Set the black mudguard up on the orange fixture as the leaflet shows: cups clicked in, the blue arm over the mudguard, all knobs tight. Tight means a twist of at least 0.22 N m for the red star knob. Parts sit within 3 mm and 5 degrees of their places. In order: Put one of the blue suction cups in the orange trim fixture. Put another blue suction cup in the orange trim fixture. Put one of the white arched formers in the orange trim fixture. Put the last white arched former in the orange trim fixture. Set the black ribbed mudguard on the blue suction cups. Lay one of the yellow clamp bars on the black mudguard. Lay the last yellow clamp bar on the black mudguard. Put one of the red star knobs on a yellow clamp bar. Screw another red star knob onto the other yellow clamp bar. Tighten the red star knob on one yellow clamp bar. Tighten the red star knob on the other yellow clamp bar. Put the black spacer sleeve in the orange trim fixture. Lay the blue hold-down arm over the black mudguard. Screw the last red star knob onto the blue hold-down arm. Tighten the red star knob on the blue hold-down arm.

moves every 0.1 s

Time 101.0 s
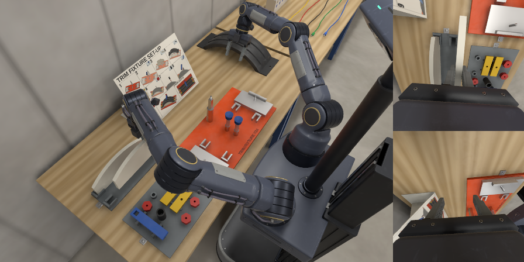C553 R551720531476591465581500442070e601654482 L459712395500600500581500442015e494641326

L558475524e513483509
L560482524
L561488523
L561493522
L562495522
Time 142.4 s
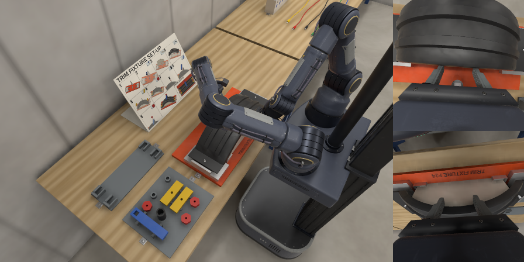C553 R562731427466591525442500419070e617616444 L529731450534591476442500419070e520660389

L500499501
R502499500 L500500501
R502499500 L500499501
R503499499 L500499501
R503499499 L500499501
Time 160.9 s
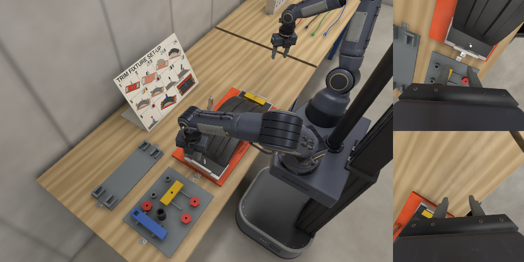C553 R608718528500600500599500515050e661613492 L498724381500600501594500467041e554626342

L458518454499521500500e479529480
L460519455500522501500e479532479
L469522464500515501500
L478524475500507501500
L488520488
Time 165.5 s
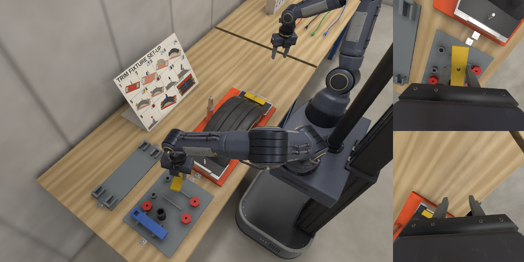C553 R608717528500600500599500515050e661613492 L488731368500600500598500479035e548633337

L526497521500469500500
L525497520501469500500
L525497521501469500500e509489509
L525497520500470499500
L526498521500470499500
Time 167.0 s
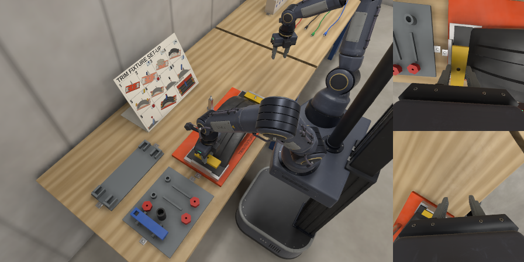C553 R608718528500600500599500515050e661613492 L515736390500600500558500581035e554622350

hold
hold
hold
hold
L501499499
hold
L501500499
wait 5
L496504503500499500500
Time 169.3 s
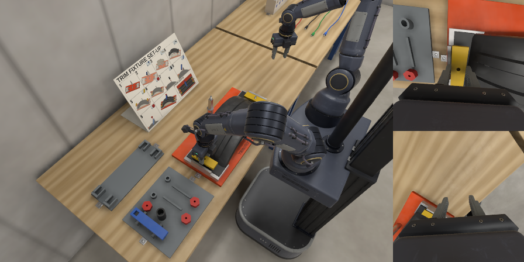C553 R608717528500600500599500515050e661613492 L512742392500600500558500582035e547627351

L501509500
L501510500
L501507499
L501503499
hold
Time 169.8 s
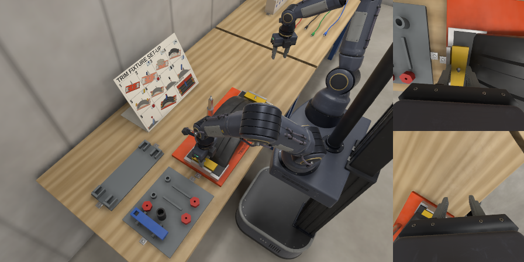C553 R608718528500600500599500515050e661613492 L512746392500600500558500582035e545629351

hold
L501500500500500500511
hold
hold
hold
hold
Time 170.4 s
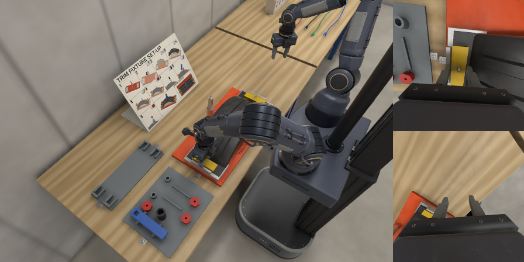C553 R608718528500600500599500515050e661613492 L512746392500600500558500582046e545629351

hold
hold
hold
L501485500
L500470499500500500503
L499462493
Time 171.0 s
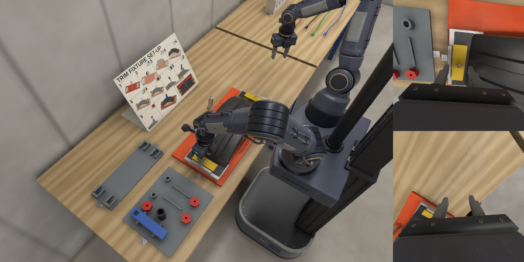C553 R608718528500600500599500515050e661613492 L512738392500600500558500582046e549626351

L499465488500497500500
L498478485500487500500
L497490482500477500500
L495498476500470500500
L493500470500468500500
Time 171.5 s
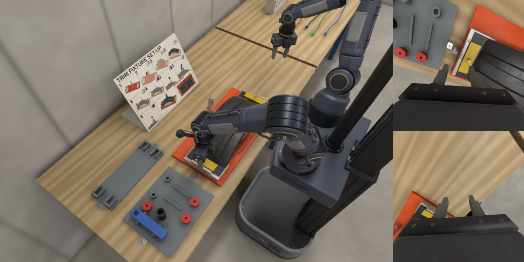C553 R608718528500600500599500515050e661613492 L510730382500600500526500597049e558620349

L493501466500467500500
L493502466500468500500
L493501467500468500500
L493501467500468500500e502501494
L494501469500468501500e501502494
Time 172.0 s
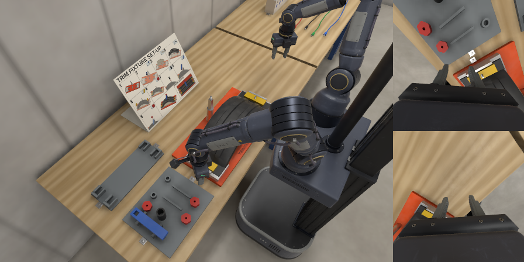C553 R608717528500600500599500515050e661613492 L505731364500600500467500594049e560619347

L494502471500468501500
L495503477500468500500
L496505480500470500500
L497511481500480500500
L497517480500491500500
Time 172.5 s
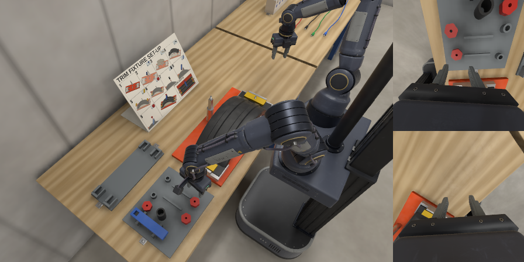C553 R608718528500600500599500515050e661613492 L503735352500600500427500568049e559621345

L498517486
L499513493
L500506499
L501502500
hold
hold
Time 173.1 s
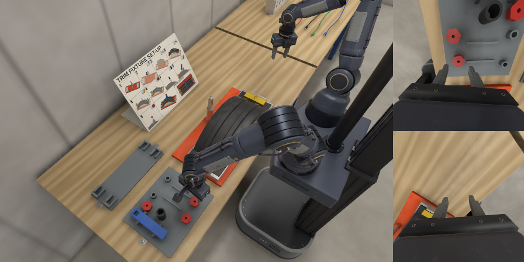C553 R608717528500600500599500515050e661613492 L502740350500600500426500567049e555624344

hold
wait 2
L501509500500497500500
L501520500500494500500
L501524500500494500500
L501521500500496501500
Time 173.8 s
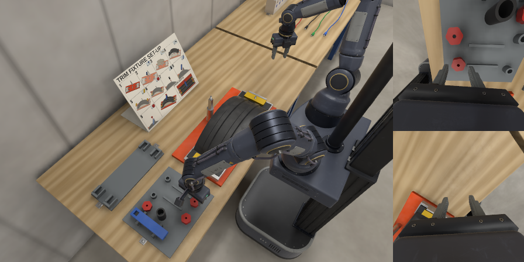C553 R608718528500600500599500515050e661613492 L502748350500600500422500562049e551627343

L501516500500498501500
L501514501
L501511500
L501507500
L501503500
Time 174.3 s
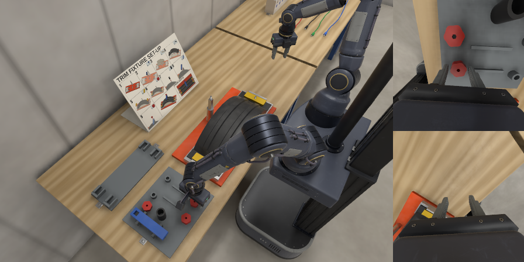C553 R608717528500600500599500515050e661612492 L502754350500600500421500561049e546631343

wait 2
L501499500500500500460
L501499500500500500460
L501499500500500500460
L501499500500500500460
L501499500500500500490
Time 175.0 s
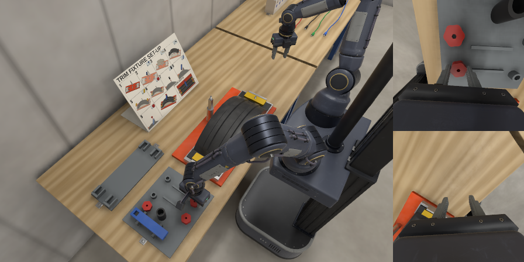C553 R608717528500600500599500515050e661613492 L502754350500600500421500561038e546631343

L501499500500500500490
L501499500500500500490
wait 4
L501487499
L501473500e517487500
L503462504e524481502
L506460510
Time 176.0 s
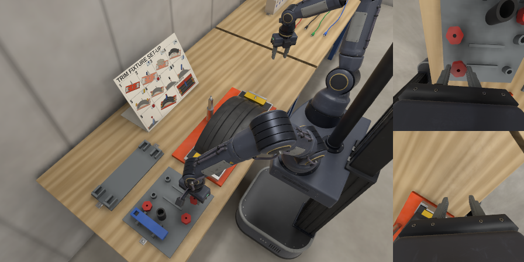C553 R608718528500600500599500515050e661613492 L502745351500600500421500561038e552626344

L510462523500503500500
L516468536500505500500
L521474546500507500500
L523476553500507500500
L524478556500507499500
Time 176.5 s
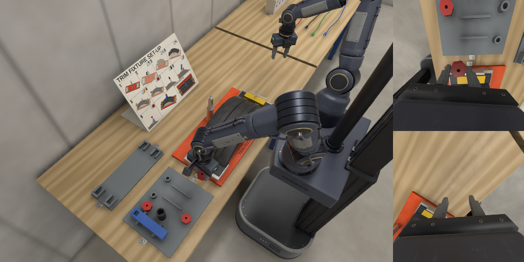C553 R608717528500600500599500515050e661613492 L510729370499600500427500568038e564617350

L524478556500507499500
L524478556501507500500
L525478556501508500500
L525480555501508500500
L527481557500508499500
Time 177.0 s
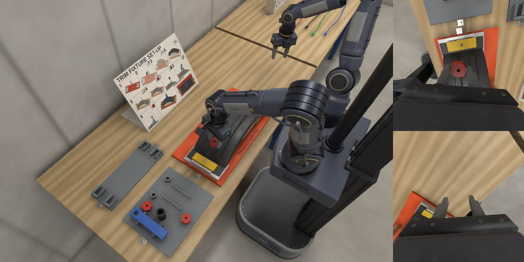C553 R609718528500600500599500515050e661613492 L523717400499600500437500578038e568614354

L528485555500507499500e485503510
L531487556500508500500e481505514
L533491555501508500500
L535494554501507500500
L537497553501507499500
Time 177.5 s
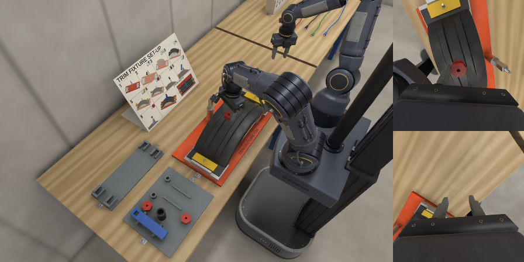C553 R609718528500600500599500515050e661613492 L539712430500600499448500585038e559616364

L538498553501508500500
L538501552500509500500
L538503552500509500500e483513548
L537507551501508500500e486515551
L538511551501507500500
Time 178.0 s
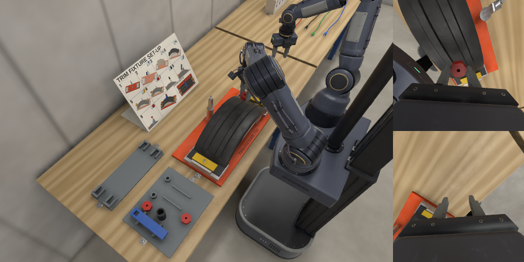C553 R609718528500600500599500515050e661613492 L559713458500600499462501592038e550622388

L537516550501507500500
L536521548501507500500
L531527542501506500500e504523552
L525531534501506500500e504525545
L515532521
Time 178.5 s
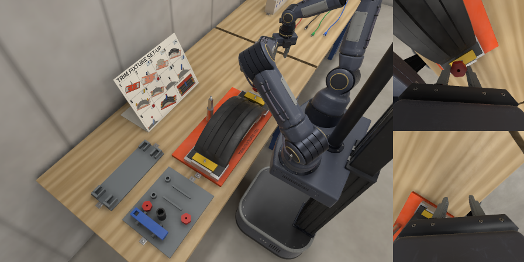C553 R609718528500600500599500515050e661613492 L577726482500600499473501596038e551632416

L508530510
L503523503
L500514500
hold
L500502498
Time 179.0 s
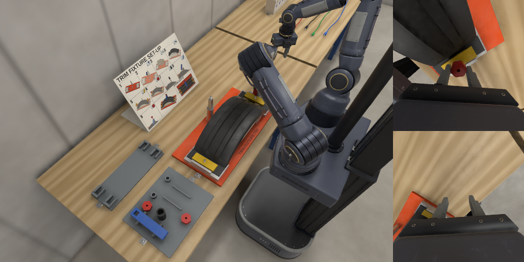C553 R609718528500600500599500515050e661613492 L579736485500600500474500597038e552637423

hold
hold
hold
hold
hold
L499499498
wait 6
L500503498
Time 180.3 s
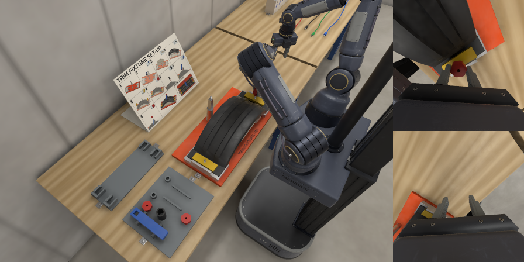C553 R609718528500600500599500515050e661613492 L578736484500600500474500596038e552637423

L500507498
L500508498
L500506499
L500504499
L500503499
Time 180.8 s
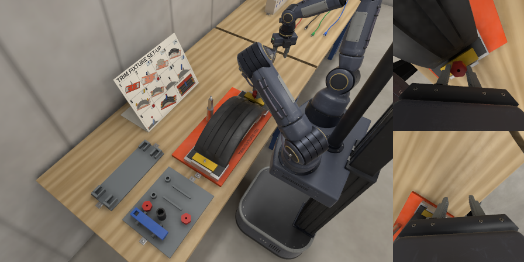C553 R609718528500600500599500515050e661613492 L578740484499600500474500596038e552639424

hold
hold
hold
L501503499
L500506499
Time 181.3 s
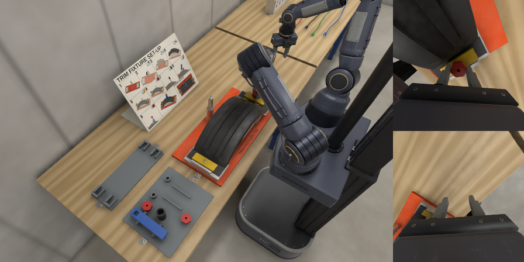C553 R609718528500600500599500515050e661613492 L578741484499600500474500596038e552639425

L500504499
hold
hold
L500500499500500500510
hold
hold
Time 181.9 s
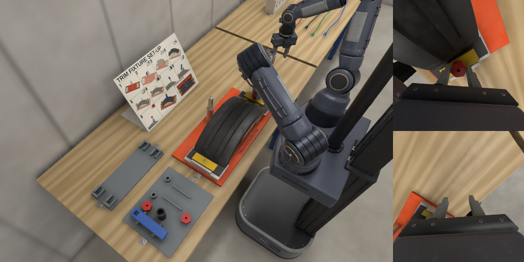C553 R609718528500600500599500515050e661613492 L578742484500600500474500596045e552640425

hold
hold
L501499499
hold
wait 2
L500486499e497496494
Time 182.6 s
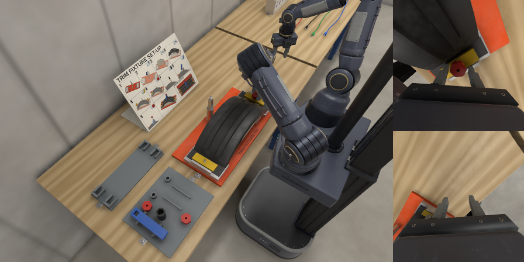C553 R609718528500600500599500515050e661613492 L578742484500600500474500596048e552640425

L499471498e497490487
L496459494
L492456487500499500500
L483459473500497500500
L474466460500496500500
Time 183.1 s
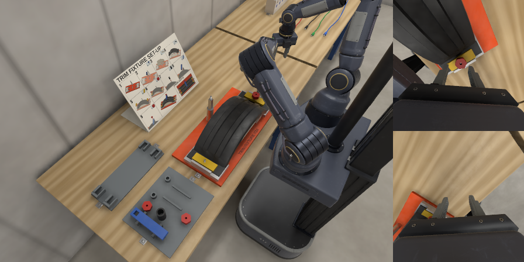C553 R609718528500600500599500515050e661613492 L574723479499600500472500596048e551630412

L467473452500495500500e491480443
L464477448500495499500
L462483446499494499500
R499499497500499500500 L462488445499493500500
R493500487500495500500 L462493445499493500500
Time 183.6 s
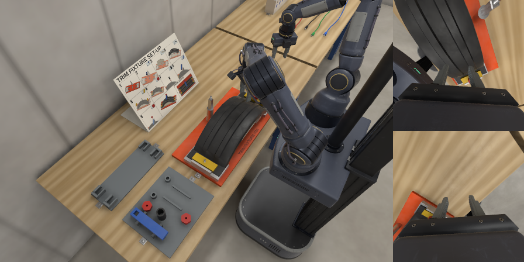C553 R608718528500600500599500516050e661613492 L555712452500600500462500593048e551620381

R485501476501489500500 L462497445500494500500
R478501467501485500500 L461499443500494500500e517492457
R475502463500483500500 L463501444499494500500e519494464
R473502461500481500500 L463503442499494501500e522494469
R473502461500481500500 L465504443500494501500
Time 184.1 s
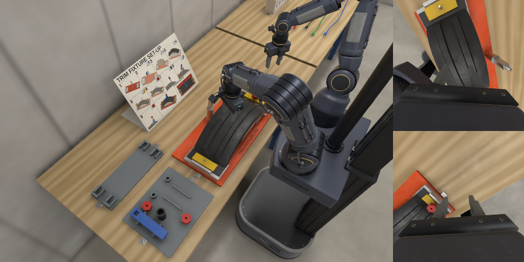C553 R597719512500600500591500541050e656613492 L535712423500600500452500588048e561615359

R473501461500482500500 L468506441500493500500
R474503461499482500500 L470509441499493500500
R474505462499482501500 L472511440499494500500
R476509465500483501500 L473513440499494501500
R480513470500489500500 L474514439500493501500
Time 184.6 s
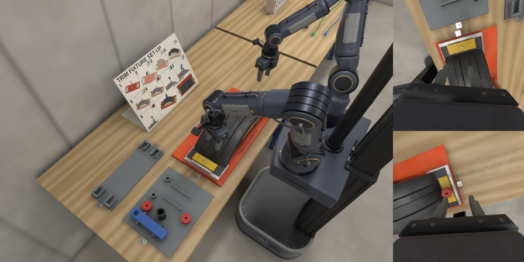C553 R583721492500600500573500569050e644614493 L519717392500600500442500581048e570614352

R485516476 L475514439500494500500
R491514485 L476514441499494500500
R496509492500500501500 L476514441499494501500
R499504497 L476514440499494501500
L475514439500494500500e481514485
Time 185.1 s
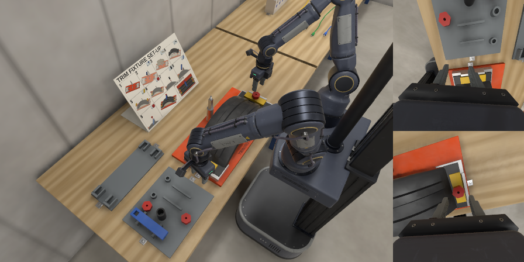C553 R578727484500600500570500571050e635616494 L505725360500600500433500574048e565617349

L476515441500493500500
L477518443500492501500
L482522456499495501500
L488524472
L495520487
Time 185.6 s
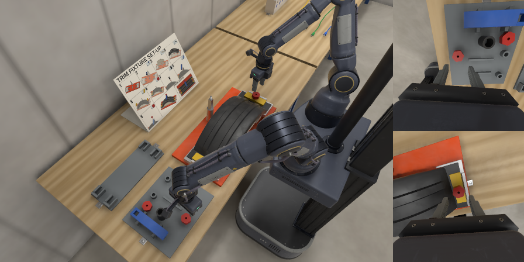C553 R578727484500600500570500571050e635616494 L494736334500600500426500568048e554627341

L499514495
hold
L501501501
hold
hold
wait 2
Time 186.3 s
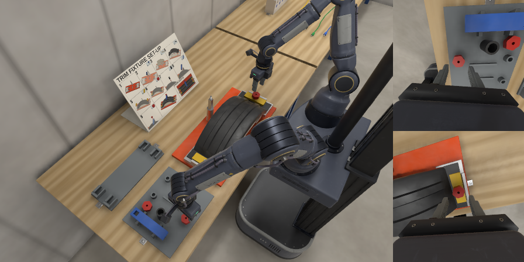C553 R578727484500600500570500571050e635616494 L494740333500600500427500568048e552629340

L502498501
L503498502
hold
hold
R501500501
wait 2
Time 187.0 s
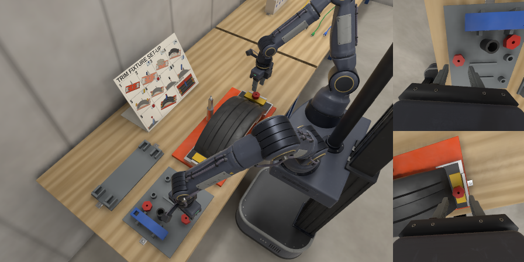C553 R578728485500600500570500571050e635616494 L494740334500600500426500568048e552628340

hold
R502499500
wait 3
L501510500500501500500
L500521500500502500500
L500524500500503500500
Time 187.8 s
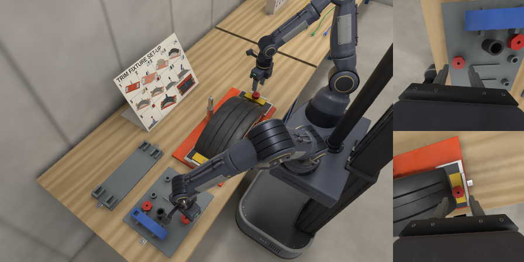C553 R578727484500600500570500571050e635616494 L494746333500600500428500569048e550631339

L500520500
L502517500
L502514500500501500500
L502511500
L501507500
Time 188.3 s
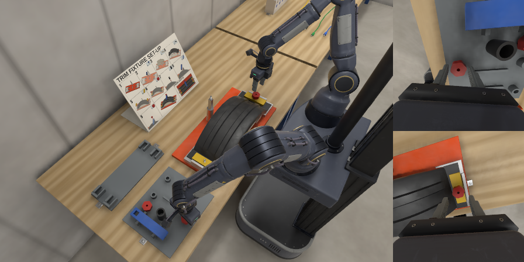C553 R578727484500600500570500571050e635616494 L494754333500600500429500571048e545636338

L501503500
hold
L501499500
L501499501500500500460
L501499501500500500460
L501499500500500501460
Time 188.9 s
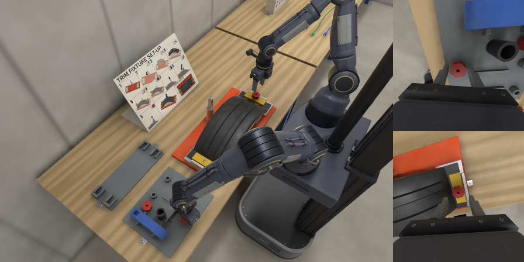C553 R578727484500600500570500571050e635616494 L494755333500600500429500571044e544636338

L502499500500500501460e502501496
L502499500500500500490
L501499500500500500490
L501499500500500500490
hold
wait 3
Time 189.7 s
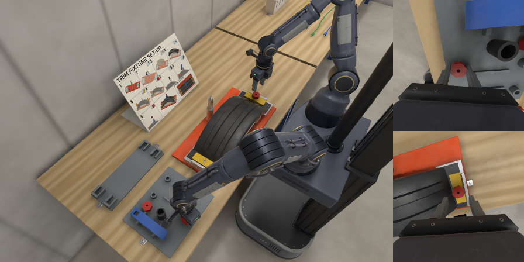C553 R578727484500600500570500571050e635616494 L494755333500600500429500571038e545637337

L501486500
L501473500
L502462503
L503460506500499500500
L506465515500494500500
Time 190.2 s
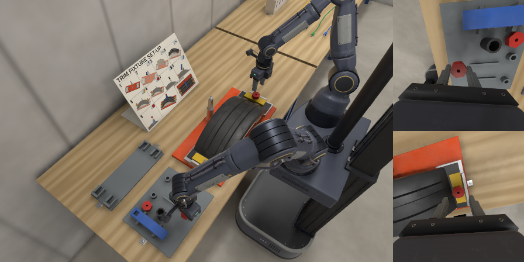C553 R578727484500600500570500571050e635616494 L494741334500600500429500570038e552629340

L509474525500488500500
L514484540500480500500
L518490552500474500500
L520493560500471500500
L520493560500471500500
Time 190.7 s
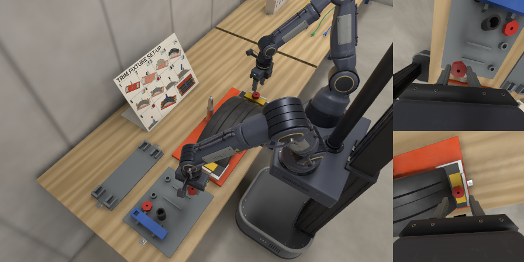C553 R578727485500600500570500571050e635616494 L501733356500600499408500539038e558620349

L521494561501471500500
L520495559501471500500e502495512
L518496552501471500500
L515498544501473500500
L512505534500482500500
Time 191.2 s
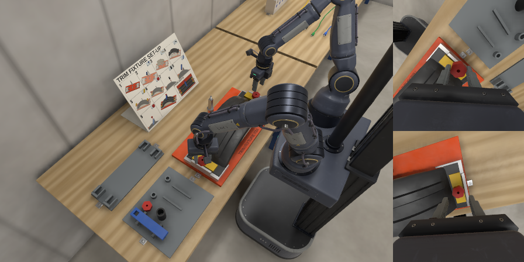C553 R578727485500600500570500571050e635616494 L510731385500600500401500489038e559617356

L509513525500492500500
L505515513
L503511505
L502505501
L501501500
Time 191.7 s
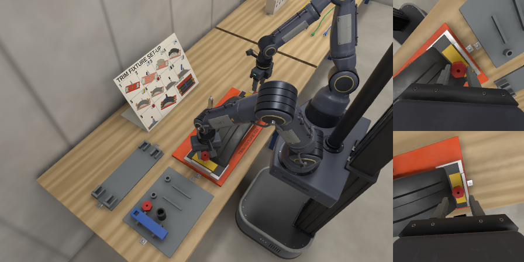C553 R578727485500600500570500571050e635616494 L513737392500600500402500482038e554619360

hold
hold
hold
hold
hold
L501500499
hold
hold
L501499500
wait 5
L501503500
L501506500
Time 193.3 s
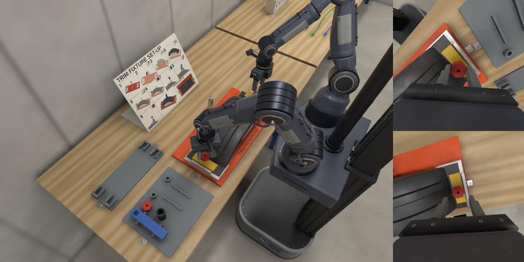C553 R578727485500600500570500571050e635616494 L512737392500600500402500482038e553620360

L501507500
L501506500
L501504500
L501503500
hold
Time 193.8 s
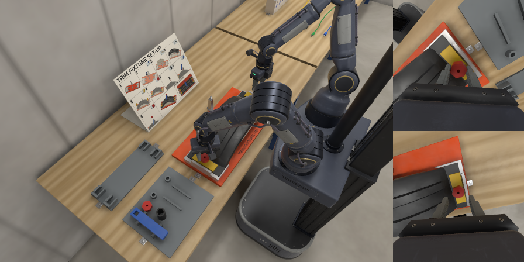C553 R578727485500600500570500571050e635616494 L512740392500600500402500482038e551621361

hold
hold
R501510499 L501500500
R501521499 L501502500
R501524499500501500500 L501504500
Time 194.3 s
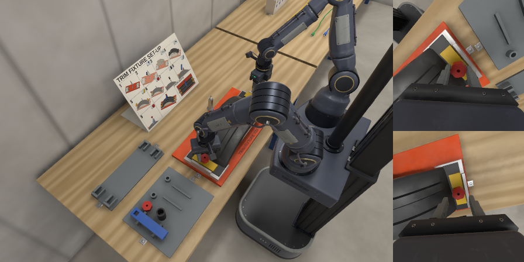C553 R578732484500600500570500571050e632618495 L512741392500600500402500482038e551621361

R501520499 L501503500
R501517499
R501516500 L500500500
R501512500
R501508500
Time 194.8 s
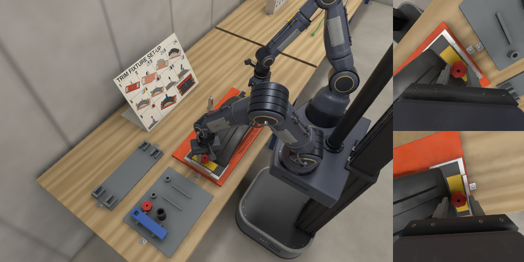C553 R578741484500600500571500571050e625621496 L512742392500600500402500482038e550622361

R501504500
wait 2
R501499500500500500460
R501499500500500500460
R500499500500500500460
hold
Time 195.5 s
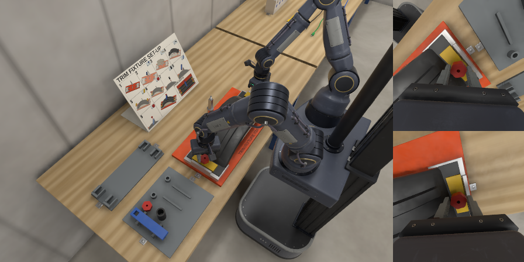C553 R578742484500600500571500571038e624622496 L512742392500600500402500482038e550622361

R501500499500500500462
hold
hold
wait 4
R501500499500522500500 L500500500500523500500
R501500499500544500500 L500500500500547500500
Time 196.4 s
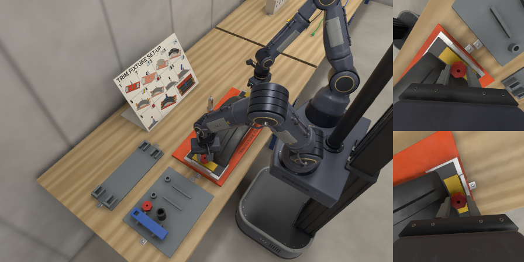C553 R578742484500600500584500554038e624621495 L512742392500600500400500504038e550622361

R500500499500553500500 L500500500500557500500e496506487
R500500499500554500500 L500500500500559500500
R500500499500554500500 L500500500500558500500
R500500499500554500500 L500500500500558500500
R500500499500555500500 L500500500500559500500
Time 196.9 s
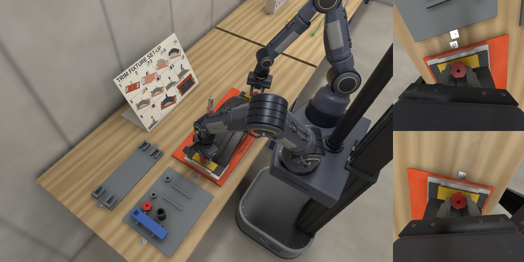C553 R578742484500600500592500460038e621619487 L512742392500600500454500589038e548625355

R500500499500554500500e492496478 L500500500500559500500e496508487
R500500499501554500500 L500500500500559500500
R500500499501555500500 L500500500500559500500
R500500499500554500500 L500500500500559500500
R500500499500553500500 L500500500500558500500
